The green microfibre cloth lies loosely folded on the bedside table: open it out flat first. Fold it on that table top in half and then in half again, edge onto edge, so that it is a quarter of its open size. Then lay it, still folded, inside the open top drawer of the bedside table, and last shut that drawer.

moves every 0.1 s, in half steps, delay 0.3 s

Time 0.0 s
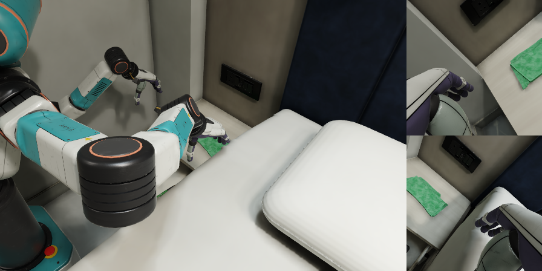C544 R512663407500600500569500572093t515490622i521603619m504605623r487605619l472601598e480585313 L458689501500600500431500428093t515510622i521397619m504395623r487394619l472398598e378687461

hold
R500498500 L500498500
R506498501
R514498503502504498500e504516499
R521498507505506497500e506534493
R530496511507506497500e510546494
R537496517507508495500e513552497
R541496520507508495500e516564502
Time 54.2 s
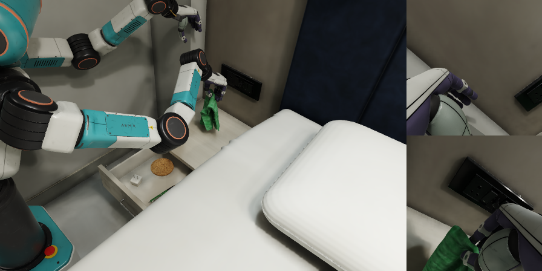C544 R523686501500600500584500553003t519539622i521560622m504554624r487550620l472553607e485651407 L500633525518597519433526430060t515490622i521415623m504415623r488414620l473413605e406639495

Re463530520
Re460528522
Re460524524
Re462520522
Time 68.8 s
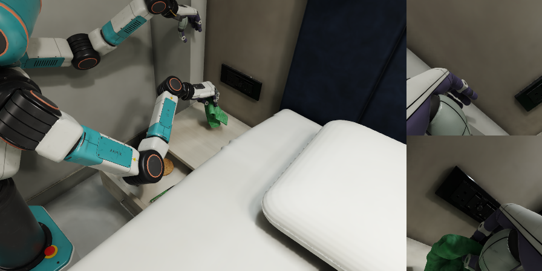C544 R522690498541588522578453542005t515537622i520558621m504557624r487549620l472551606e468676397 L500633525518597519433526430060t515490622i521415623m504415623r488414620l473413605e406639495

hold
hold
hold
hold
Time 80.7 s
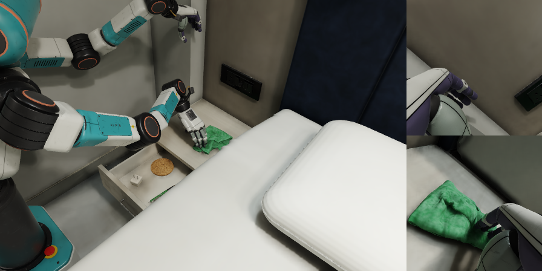C544 R506726484502600505572502431093t515495622i521599620m505607622r487600620l472598600e464663421 L500633525518597519433526430060t515490622i521415623m504415623r488414620l473413605e406639494

R496490501m499491501
R498478500i500501500 L500498500
R498466498
R497458493m500500499 L500498498
R496456491m500504500
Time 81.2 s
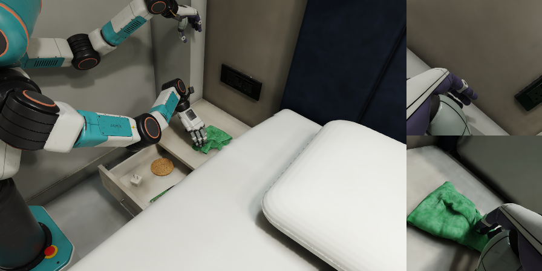C544 R506725483501600505572503431089t515495622i522598621m504599623r487600620l472598600e464664420 L500633525518597519433526430060t515490622i521415623m504415623r488414620l473413605e406639495

R493456486m501505500
R490460481
R491470484e517500479
R494480488e520492486
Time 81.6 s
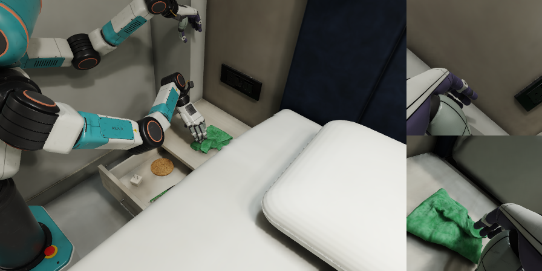C544 R506717482501600506572503431088t515495622i522598621m503597623r487600620l472598600e467664417 L500633525518597519433526430060t515490622i521415623m504415623r488414620l473413605e406639494

R497488495e512494494
Re502498498
hold
hold
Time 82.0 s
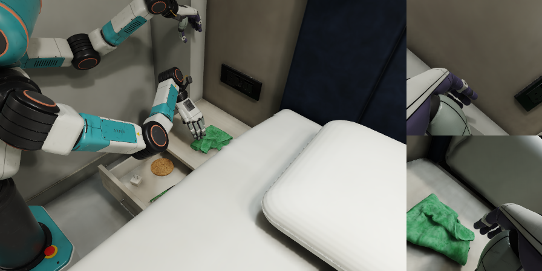C544 R504710479501600506572503431089t515495622i522598621m504600623r487600620l471598600e471664413 L500633525518597519433526430060t515490622i521415623m504415623r488414620l473413605e406639494

R502502502t500501500i499498501r500499500l500499501
R503502503498498498500t500504500i499495501m500497499r500496500l501496502
R507504506497496495500t500508500i500492502m500493500r500492500l501494503
R510506509495494495500t500510500i500490502m500490500r500490500l501492503
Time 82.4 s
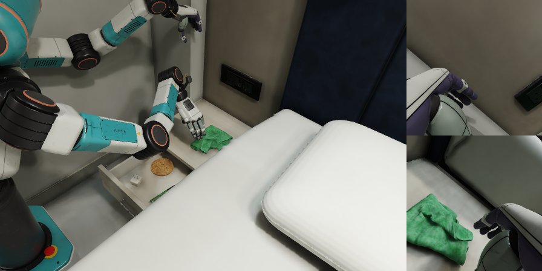C544 R504710479501600506572503431089t515495622i521598621m504600623r487600620l471598600e471664413 L500633525518597519433526430060t515490622i521415623m504415623r488414620l473413605e406639494

R514508509493494494500t500511500i500491501m500489500r500490500l500491503
R514508509493494494500t500510500i500491501m500489500r500489500l500491503
R512508511493494494500t500509500i500491500m500489500r500489500
R512506511495494495500t500507500i500490500m500489500r500489500l500495502
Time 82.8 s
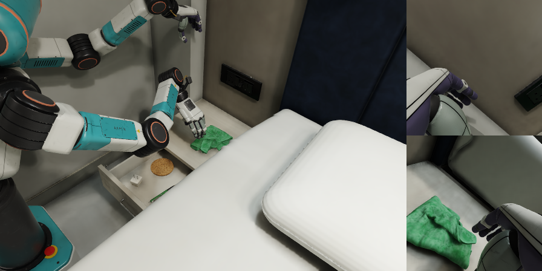C544 R507711481504600502575498434069t515505622i521588623m504590623r487590620l472590604e470662415 L500633525518597519433526430060t515490622i521415623m504415623r488414620l473413605e406639494

R514508509495492493500t500506500i500491500m500489500r500490500l500494501
R512510509494492492500t500506500i500497500m500494500r500495500l500492502
R512508511493494494500t500507500i500497500m500495500r500496500l500497501
R514506511493494494500t500501500i500497500m500499500l500497501
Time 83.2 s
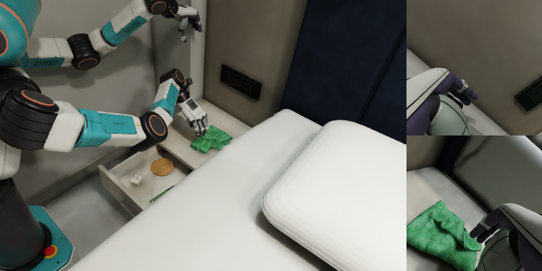C544 R510713483509600497578491438047t515514622i521576623m504577623r488576620l472582606e469660419 L500633525518597519433526430060t515490622i521415623m504415623r488414620l473413605e406639494

R514508511493494494500t500503499i500493499m500496499l500497500
R512508509495494495500t500497500i500498500m500499500l500499500
R512506509495492493500t500501500l500498500
R512508509494492492500t500501500
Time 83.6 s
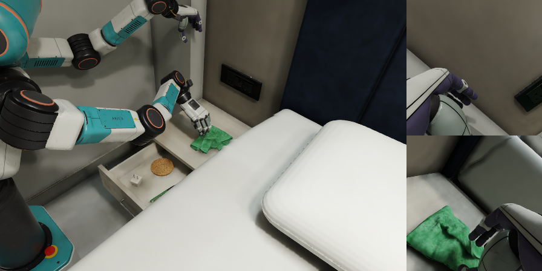C544 R513715485513599493580485442039t515519622i521573623m504573623r488573620l472577607e467658423 L500633525518597519433526430060t515490622i521415623m504415623r488414620l473413605e406639494

R510514510495494495500t501513497i500495499m500497499
R506516508497496497500t500504500i500501500m499500500
R505520503i500501500l501499500e484482523
R502526500498500498500m500502500e480482526
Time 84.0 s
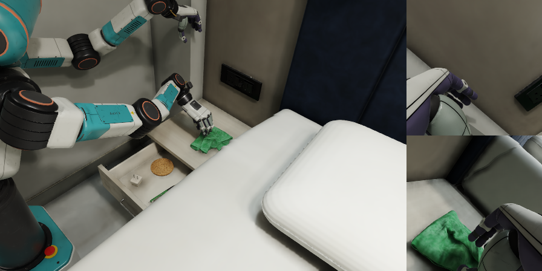C544 R515718487518598489582479447037t515520622i521572623m504572623r488573620l472575607e464656428 L500633525518597519433526430060t515490622i521415623m504415623r488414620l473413605e406639494

R500526500e468480534
R498524500e457480535
R500510500l500501500e470486524
Re488496508
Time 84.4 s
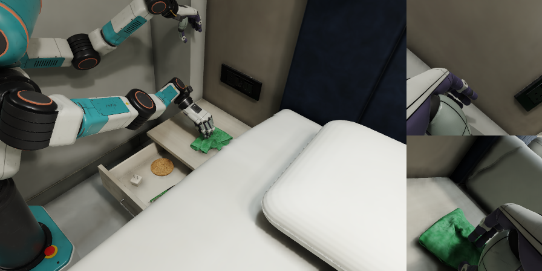C544 R516723487519597487583477449033t515524622i521571623m504572623r488573620l473574607e459652434 L500633525518597519433526430060t515490622i521415623m504415623r488414620l473413605e406639494

Rl500499500e498498500
R500500498l500499500e500500498
Re500500498
Rm499500501l500501500e500500498
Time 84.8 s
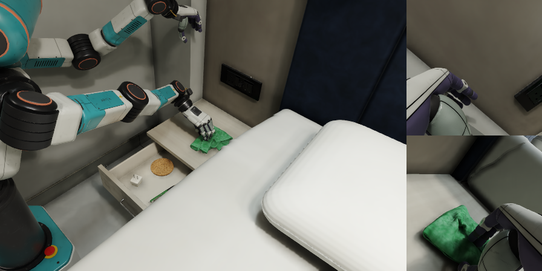C544 R516725487520597488583477449033t515523622i521571623m504572623r488573620l473574607e453649439 L500633525518597519433526430060t515490622i521415623m504415623r488414620l473413605e406639494

Re500500498
Re500498498
Re498498500
Rm500501500
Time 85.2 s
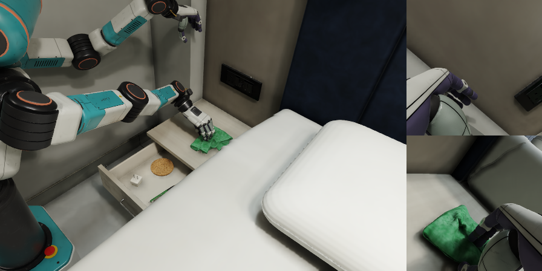C544 R516725487520597488583477449033t515523622i521571623m504572623r488573620l473574607e453649439 L500633525518597519433526430060t515490622i521415623m504415623r488414620l473413605e406639494

hold
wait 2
R500498502502496500500
R500500502502490500500m501501500e547526457
R500502498500486500500
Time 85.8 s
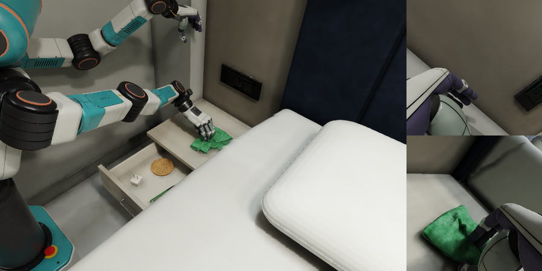C544 R516725487520597488583477449033t515523622i521571623m504572623r488573620l473575607e453649439 L500633525518597518433526430060t515490622i521415623m504415623r488414620l473413605e406639494

R498498500500484500500
R500500498500486500500
R498500500500490500500
hold
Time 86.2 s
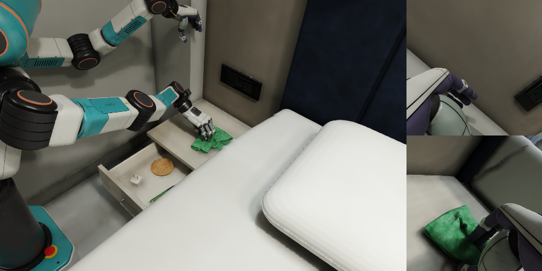C544 R516725488520597489586477454034t515523622i521572623m504573623r488573620l473574607e461653432 L500633525518597519433526430060t515490622i521415623m504415623r488414620l473413605e406639494

R500500498500498500500m500499499
hold
hold
R500500502m499500500
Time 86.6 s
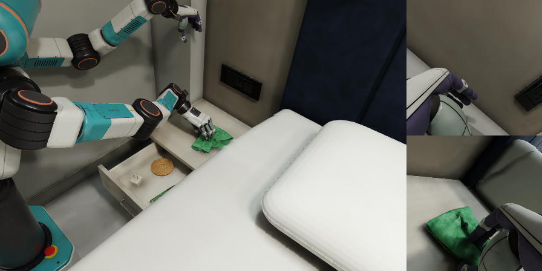C544 R516726488521597491589477461034t515523622i521572623m504573623r488572620l473575607e465656427 L500633525518597518433526430060t515490622i521415623m504415623r488414620l473413605e406639494

R502504502
R502504502
R500504502
Rm500500501
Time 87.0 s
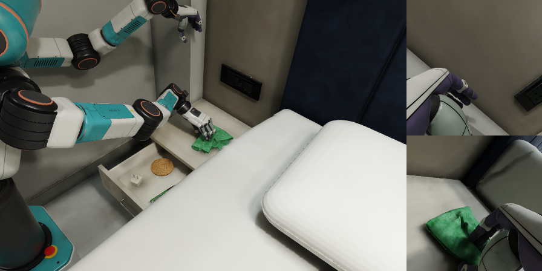C544 R516726488521597491589477461033t515523622i521572623m504572622r488572620l473575607e465656426 L500633525518597519433526430060t515490622i521415623m504415623r488414620l473413605e406639494

Rr500500499
Rt500499500
Rm501499500
hold
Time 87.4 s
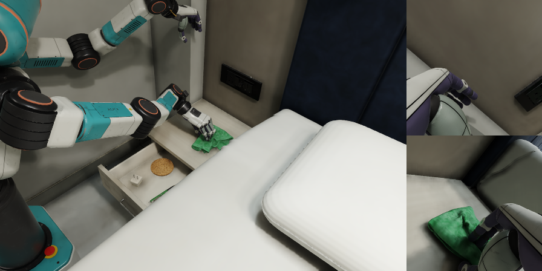C544 R516726488521597491589477461033t515524622i521572623m503572623r487573619l473575607e464655428 L500633525518597519433526430060t515490622i521415623m504415623r488414620l473413605e406639494

Rt500501500i500498500m501497500r500499500l500495500
Rt500504500i500495500m500495500r500496500l500492500
Ri500495500m500495500
Rt500504500i500494500m500494500r500496500l500494500
Rt500504500i500494499m500494499r500496500l500495500
Rt500504500i500494499m500494499
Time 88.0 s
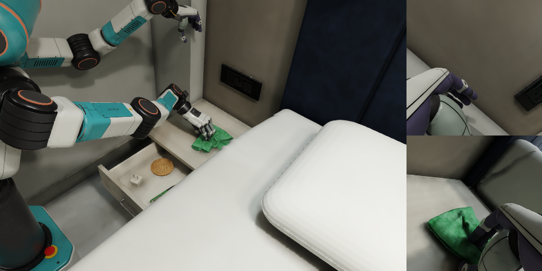C544 R516726488521597491589477461029t515526622i521569623m504570623r487571619l473569607e464655428 L500633525518597519433526430060t515490622i521415623m504415623r488414620l473413605e406639494

Rt500504500i500495499m500494499r500496500l500497500
Rt500504500i500498500m500494500r500496500l500497500
Rt500504500r500496500
Rt500504500i500499500m500494500r500496500l500497500
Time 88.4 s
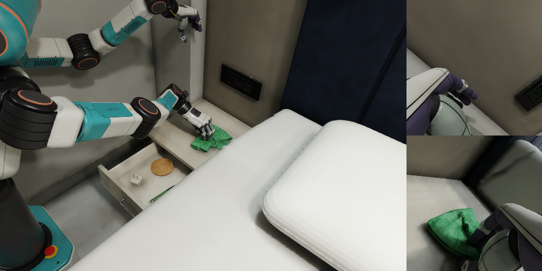C544 R517726488522597491589476461018t515531622i521561622m504566623r487566619l472563607e464655428 L500633525518597519433526430060t515490622i521415623m504415623r488414620l473413605e406639494

Rt500505500i500497499m500499499r500496500l500497500
Ri500495499r500496500
Rt500505500i500497499r500496500l500497500
Rt500506499i500500501r500495500l500497500
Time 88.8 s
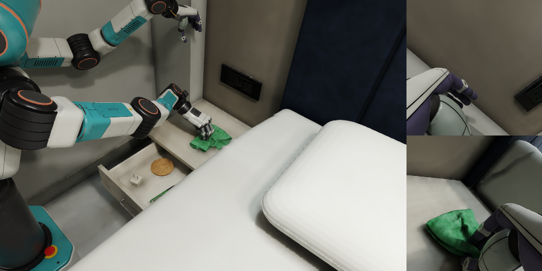C544 R517726488522597491589476461012t515534622i521560622m504564624r487562619l472559608e464655428 L500633525518597519433526430060t515490622i521415623m504415623r488414620l473413605e406639494

Ri500498500r500495500l500497500
Rt499506499i500495499r500495500l500496499
Rt499506499i500495499r500494500l500495499
Rt500502499r500494500l500495499
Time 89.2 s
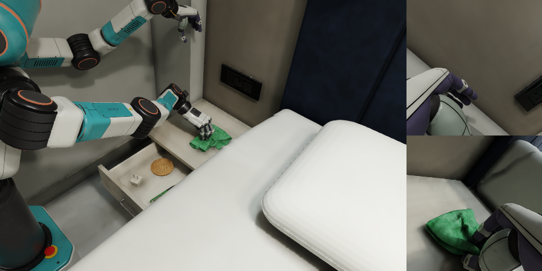C544 R516726488522597491589477461010t516537623i521560622m504565623r487557620l472556607e464655428 L500633525518597519433526430060t515490622i521415623m504415623r488414620l473413605e406639494

Rt500505498i500498500r500501499l500503501
Rt501510496i499496499m500497499l501506501
Rt501515494i499493498m500496499
Rt501515494r500501500
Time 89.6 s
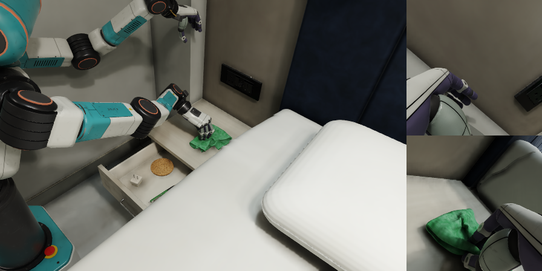C544 R516726488522597491589477461010t515537623i521558622m504565623r487553620l472551606e464655428 L500633525518597519433526430060t515490622i521415623m504415623r488414620l473413605e406639494

Rl500501500
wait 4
Re490512500
Re484518498
Re484518498
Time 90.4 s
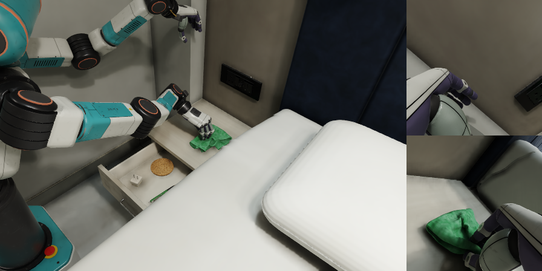C544 R516726488522597491589477461007t515539622i521559622m503564623r487555619l473557608e464655428 L500633525518597519433526430060t515490622i521415623m504415623r488414620l473413605e406639494

Re484518498
Re484518500
Re482516500
Re481514502
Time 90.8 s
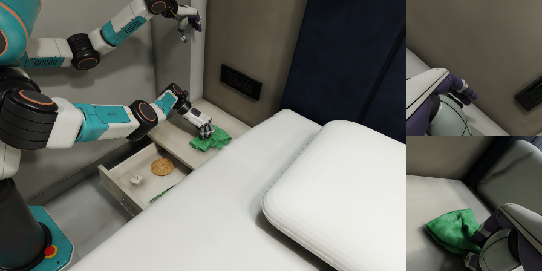C544 R516726488521597491589477461007t515540622i521559622m503564623r487555619l473557608e461658428 L500633525518597519433526430060t515490622i521415623m504415623r488414620l473413605e406639494

R498504500e481512504
Re481512504
hold
hold
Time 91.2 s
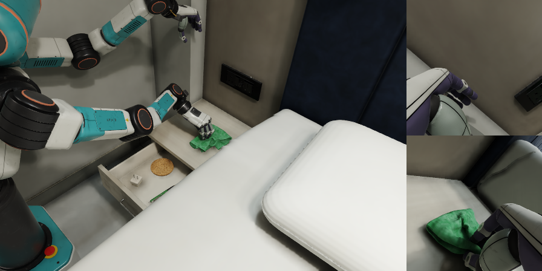C544 R516726488521597491589477461007t515540622i521559622m503564623r487555619l473557608e457661428 L500633525518597519433526430060t515490622i521415623m504415623r488414620l473413605e406639494

hold
R501498496
R503490495502498502500
R508480494502496502500e520512474
R510472494501496504500e529508470
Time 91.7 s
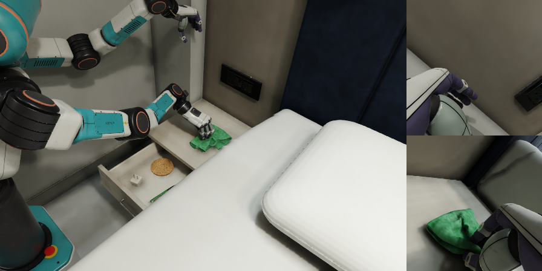C544 R516726488522597491589477461007t515540622i521559622m503564623r487555619l473557608e455663428 L500633525518597519433526430060t515490622i521415623m504415623r488414620l473413605e406639494

R512464494503494505500e534506467
R512462494503490507500
R512460494501486506500
R511460496501482506500
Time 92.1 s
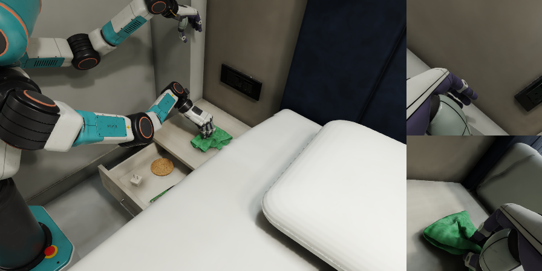C544 R518722487520598492590479463006t515540622i521559622m504562623r487556619l473557608e459665423 L500633525518597519433526430060t515490622i521415623m504415623r488414620l473413605e406639494

R511460498501476506500
R510460500501472506500
R512460501501470506500
R512460501503468507500
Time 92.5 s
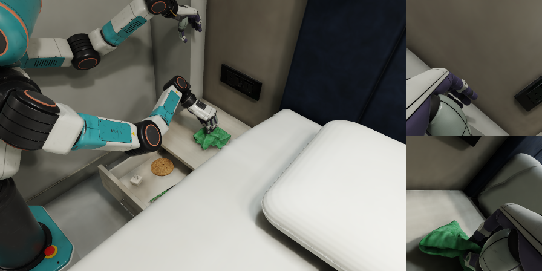C544 R520713486515599495595484475006t515540622i521559622m504562622r487556619l473557608e467667414 L500633525518597518433526430060t515490622i521415623m504415623r488414620l473413605e406639494

R512462503503470507500
R510466502501474504500
R508474502500480502500
R504484501500488502500
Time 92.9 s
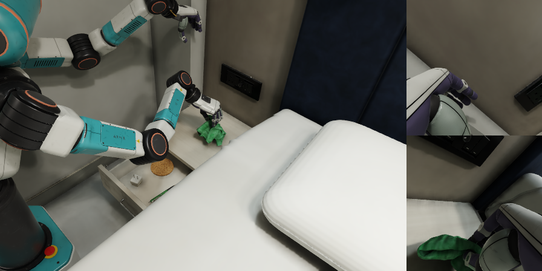C544 R523705487512599499599488495006t515540622i521559622m504562622r487556619l473557608e471667408 L500633525518597518433526430060t515490622i521415623m504415623r488414620l473413605e406639494

R502492500502494502500
hold
hold
hold
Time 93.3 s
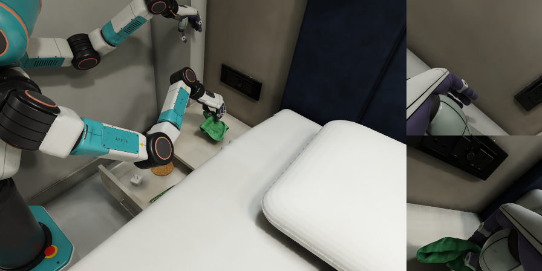C544 R524700487509600501599491510006t515540622i521560622m504562622r487556619l473557608e474666404 L500633525518597518433526430060t515490622i521415623m504415623r488414620l473413605e406639494

hold
hold
hold
hold
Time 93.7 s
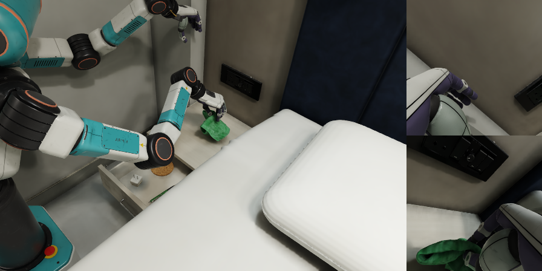C544 R524700487509600501599491511006t515540622i521560622m504562622r487556619l473557608e475666404 L500633525518597519433526430060t515490622i521415623m504415623r488414620l473413605e406639494

hold
hold
hold
hold
hold
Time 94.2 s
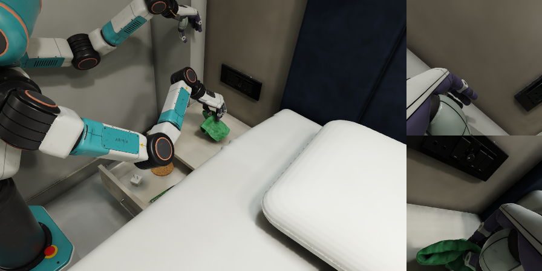C544 R524700487509600501599491511006t515540622i521560622m504562622r487556619l473557608e475666404 L500633525518597519433526430060t515490622i521415623m504415623r488414620l473413605e406639494

R502500500500494498500
R506504501501488494500
R512508503502482490500
R513510505503478488500
R511508505503482488500
R507504504502486492500
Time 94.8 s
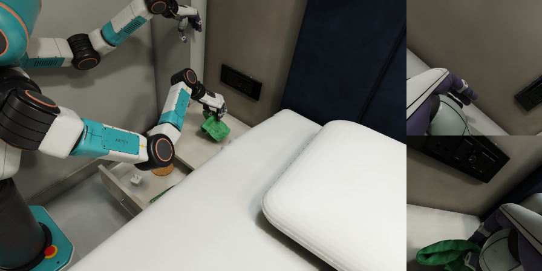C544 R525700488511599502598489515005t516540622i521560622m504562622r487556619l473557608e475667403 L500633525518597519433526430060t515490622i521415623m504415623r488414620l473413605e406639494

R504500501501492496500
hold
hold
hold
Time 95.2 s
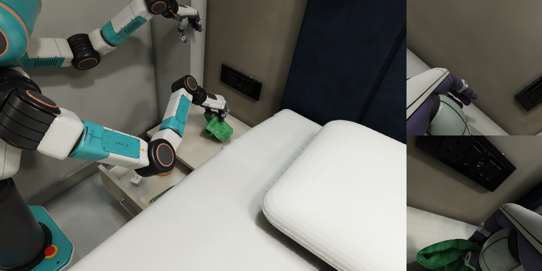C544 R528702489518598505594482528005t516541622i521560622m504562622r487556619l473557608e476668398 L500633525518597518433526430060t515490622i521415623m504415623r488414620l473413605e406639494

hold
hold
R500498500e480516508
Re462528516
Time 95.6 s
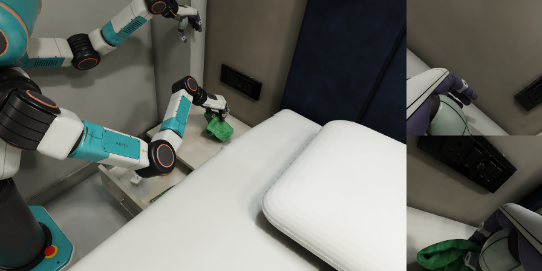C544 R528702489518598506594481529005t516541622i521560622m504562622r487556619l473557608e476668398 L500633525518597519433526430060t515490622i521415623m504415623r488414620l473413605e406639494

Re455530518
Re454526520
Re452522522
Re451520526
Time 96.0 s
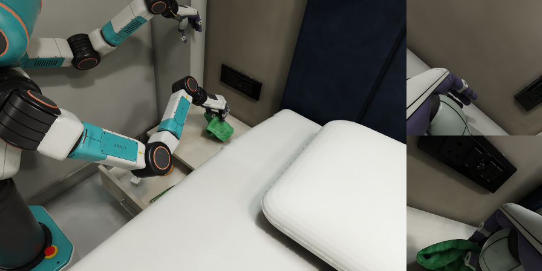C544 R528702489518598506594481529005t516541622i521560622m504562622r487556619l473557608e472671400 L500633525518597518433526430060t515490622i521415623m504415623r488414620l473413605e406639494

R500500498e463514520
hold
hold
hold
